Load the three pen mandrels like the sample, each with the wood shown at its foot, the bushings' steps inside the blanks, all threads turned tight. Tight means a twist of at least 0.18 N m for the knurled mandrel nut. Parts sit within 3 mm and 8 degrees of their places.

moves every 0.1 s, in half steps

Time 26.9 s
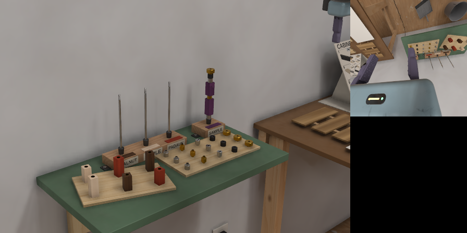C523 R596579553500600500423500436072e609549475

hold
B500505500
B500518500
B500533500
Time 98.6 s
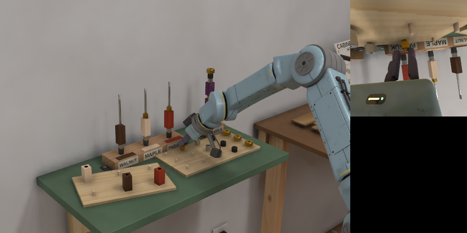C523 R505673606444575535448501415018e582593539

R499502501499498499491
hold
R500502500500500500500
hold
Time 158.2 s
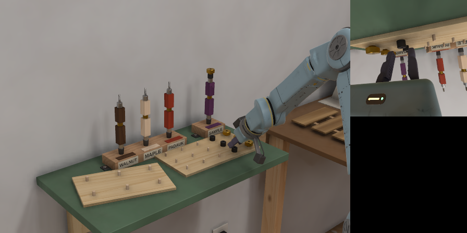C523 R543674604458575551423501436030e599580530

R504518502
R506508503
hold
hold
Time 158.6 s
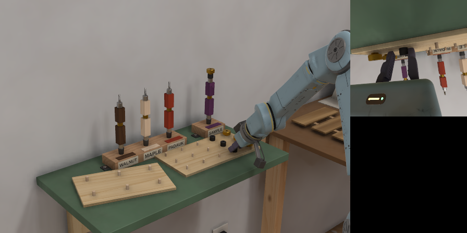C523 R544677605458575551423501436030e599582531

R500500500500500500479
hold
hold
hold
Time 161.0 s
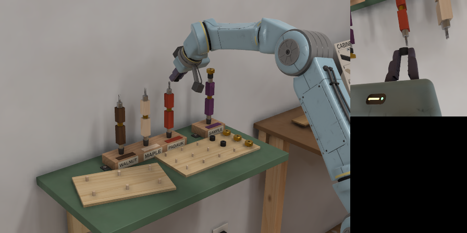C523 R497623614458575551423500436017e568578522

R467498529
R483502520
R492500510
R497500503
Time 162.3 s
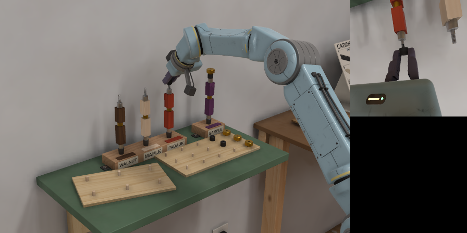C523 R494628618458575551423500436017e564585527

R500524500
R500520500
R500518500
R499518501
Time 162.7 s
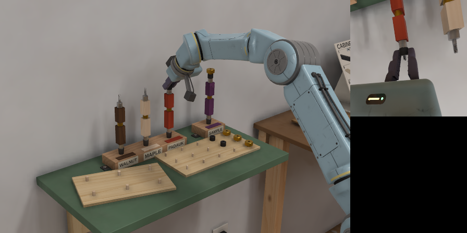C523 R494632618458575552423501436017e564585527

R500520500
R500522500
hold
hold
R500512500497500500500
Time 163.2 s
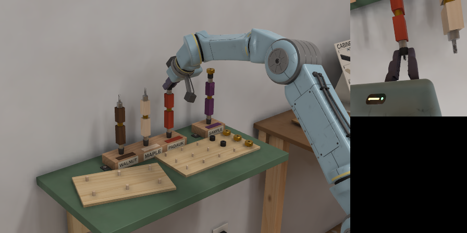C523 R494632618457573553423501436017e564585527

R500504500500500500510
R500502500
hold
R500498500
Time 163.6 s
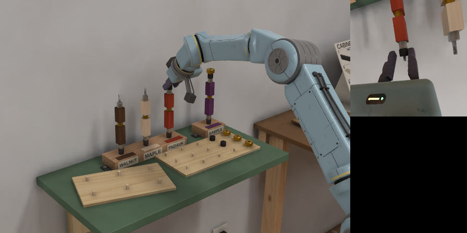C523 R494632618457573553423501436027e564585526

hold
R499496496
R503492489
R517490474
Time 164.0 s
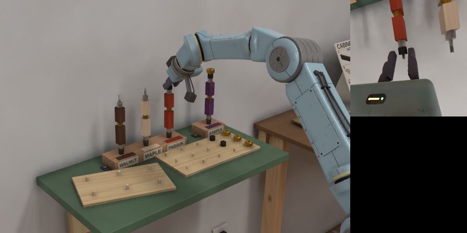C523 R495631616457573553423501436027e564583525

R537496464500500500503
R558516469
R573540480
R577560495497500500500
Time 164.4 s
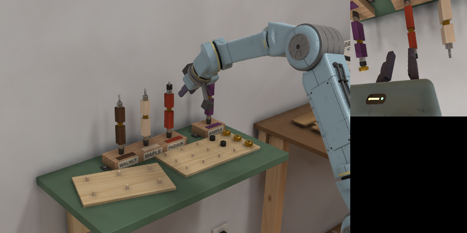C523 R508636610457573553423501436030e574575520

R576568507
R574574511
R572572511499500499500
R573570509
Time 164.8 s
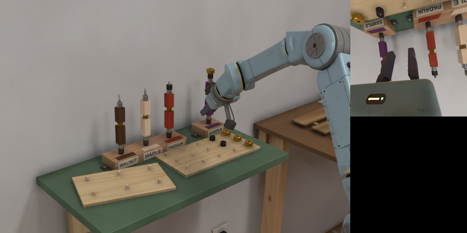C523 R524652613458574552423501436030e584576525

R569568511499500499500
R556554509
R537534505
R521520502
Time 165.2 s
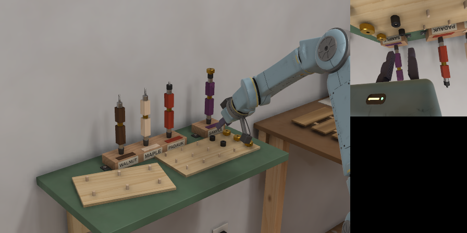C523 R535662614458575552423501436030e593580530

R510510502
hold
hold
hold
R500514500
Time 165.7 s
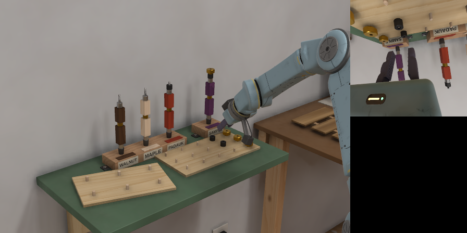C523 R536663614458575552423501436030e594581530

R500530500
R501546501
R501552501
R500546500
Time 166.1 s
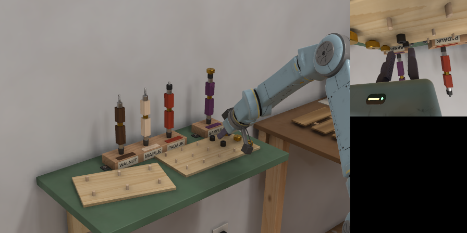C523 R536672614458575552423501436030e593585534

R500532500
R501518501
R503508503
R503502503
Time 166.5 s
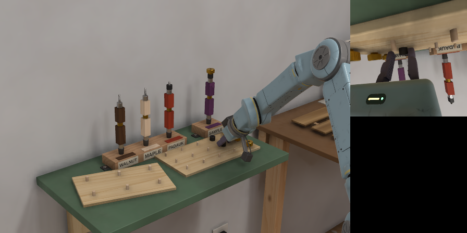C523 R536677615458575552423501436030e592587536

hold
hold
R500500500500500500479
hold
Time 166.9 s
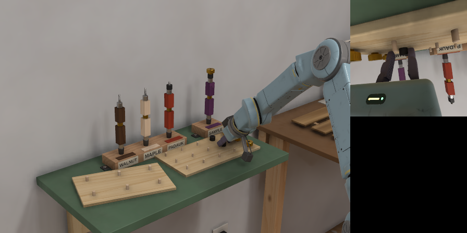C523 R536677615458575552423501436030e593588536

hold
hold
hold
hold
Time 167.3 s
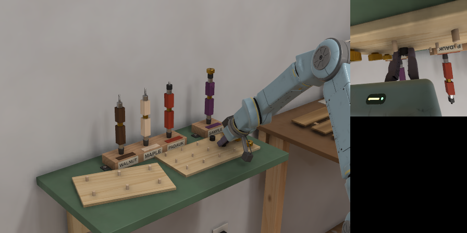C523 R536677615458575552423501436017e593588536

R500498500
R500486500
R499470499
R492444497
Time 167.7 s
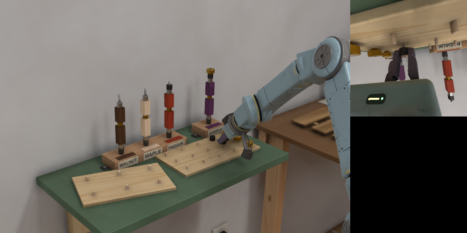C523 R536674615458575552423501436017e593586535

R482426495
R457420485
R435426475
R425434474
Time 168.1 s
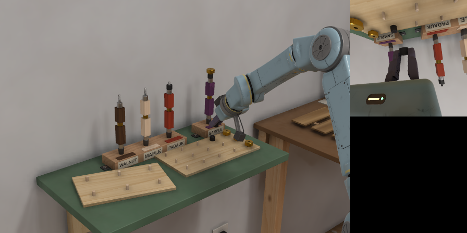C523 R527658612458575552423501436017e587578527

R421434472
R418434472
R418434472e453484469
R419436470e456490472
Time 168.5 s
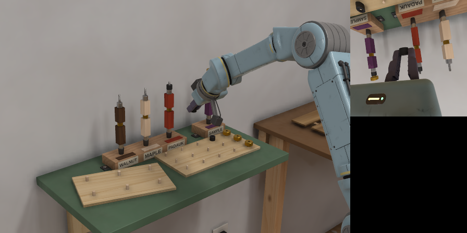C523 R510643606458575552423501436017e576573519

R421436472e453492472
R418436472
R418436475
R417446489
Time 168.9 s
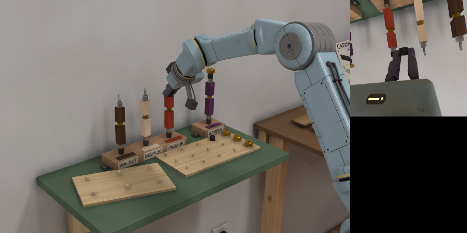C523 R492629600458575552423501436017e565572513

R416456503
R433478518
R460496525500500500500
R481502520
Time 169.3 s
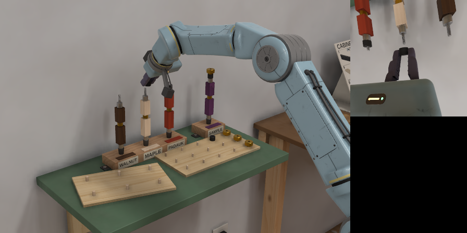C523 R478623602458575551423501436017e555580517

R489502512
hold
hold
hold
hold
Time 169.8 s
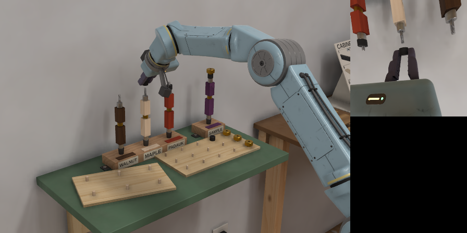C523 R477623604458575551423501436017e553582518

R500506500
R500510500
R500512500
R500512500
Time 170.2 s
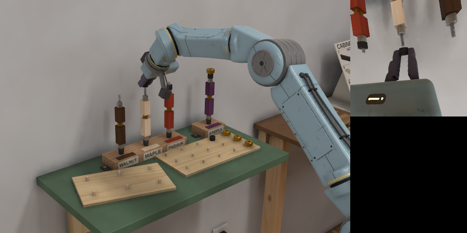C523 R477625604458575551423501436017e553582518

R500514500
R500516500
R500520500
R500524500
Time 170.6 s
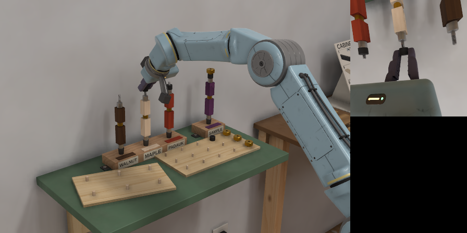C523 R477628604458575552423501436017e553583518

R500522500
R500516500
R500516500
R500520500
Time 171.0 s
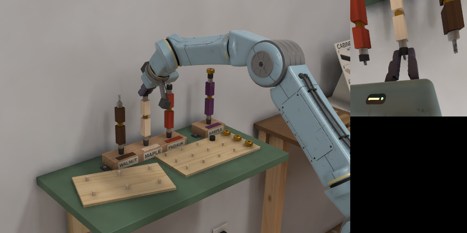C523 R477632604458574552423501436017e553583518

R500522500
hold
hold
R500512500497500500500
R500504500499500501510
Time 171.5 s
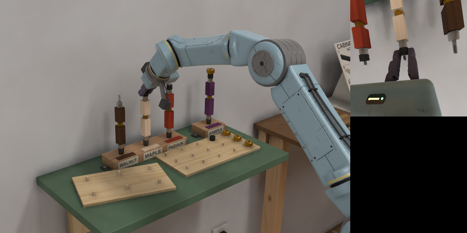C523 R477632604457573553423501436017e553582518

R500502500
hold
hold
R500498500
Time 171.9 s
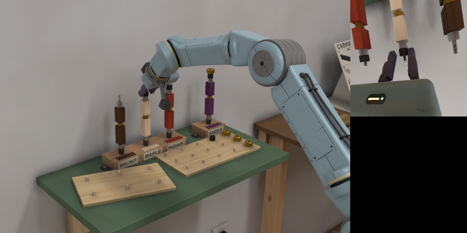C523 R477632604457574552423501436027e554582518

R499496496
R503492489
R520490474
R539494465500500500503
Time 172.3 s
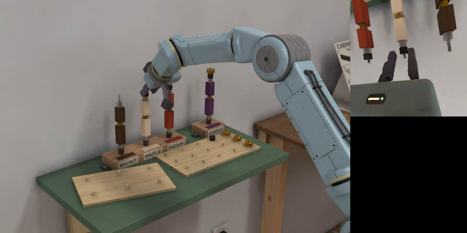C523 R479630600457574552423501436027e555579516

R560512483
R574536511
R580552535499500499500
R580556544
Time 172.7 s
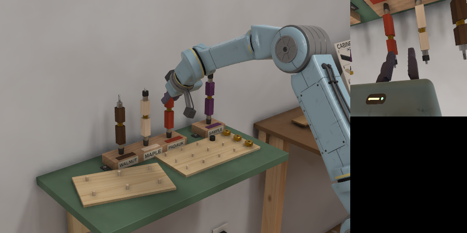C523 R495638603458574552423501436030e565574516

R577558549
R575558551
R575558551499500499500
R575558551
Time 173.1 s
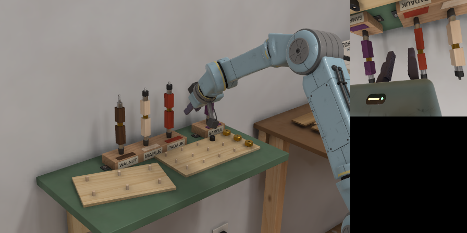C523 R512651614458575552423501436030e575579526

R574556549
R571554546
R558544537
R540530526
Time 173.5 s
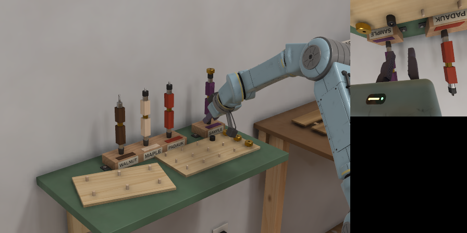C523 R526662623458575552423501436030e586586534

R521514514499500499500
R511508506
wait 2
R500500500
hold
R500502500
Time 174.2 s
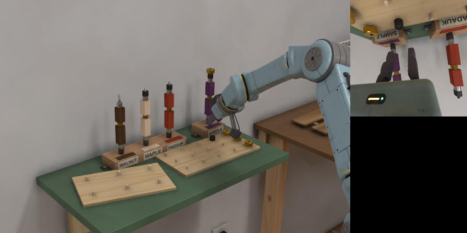C523 R528663624459575551423501436030e588588536

R500514500
R499530501
R499546501
R500550500
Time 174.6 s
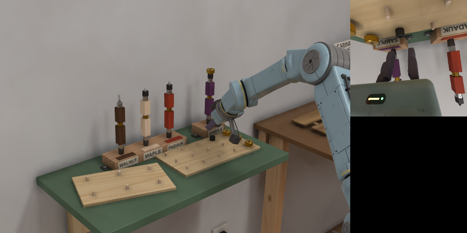C523 R528669624459575551423501436030e587591538

R501544499
R501532501
R503518503
R504508504
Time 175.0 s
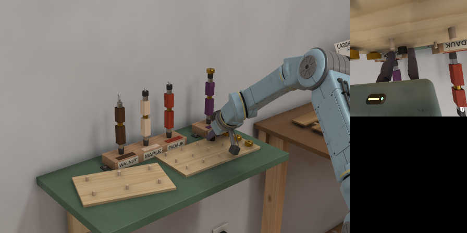C523 R528677625459575551423501436030e586595541

R504502502
hold
hold
R500498500500500500479
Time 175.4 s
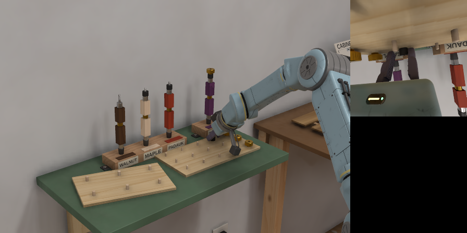C523 R529677625459575551423501436030e587595541

hold
hold
hold
hold
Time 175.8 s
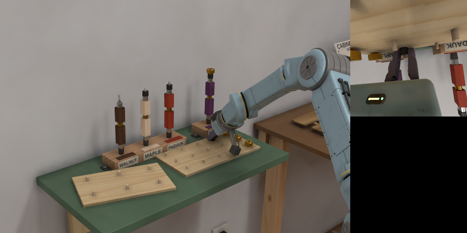C523 R529677625459575551423501436017e587595541

hold
R500498500
R500488500
R500472500
